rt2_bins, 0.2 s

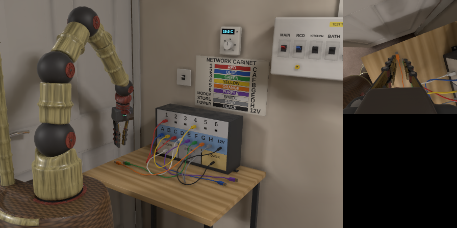R 549 151 116, 7 16 -98, 92 -39 0, 23. Camera -710 -880 678, 83 49 -25, 51 -86 1

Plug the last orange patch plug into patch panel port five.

0 124 133 105 127 128 150 211
